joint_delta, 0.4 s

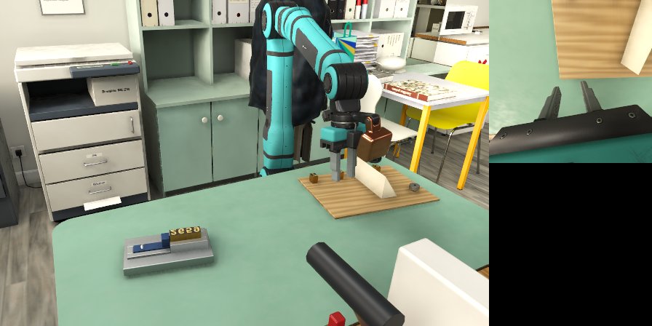R joints 27 -13 116 2 68 -19, 503 -213 925, 16 -4 -99, 15 99 -2, 38. Camera 1015 -931 1353, -71 56 -43, 62 79 1

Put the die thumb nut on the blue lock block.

R354511489504550362500
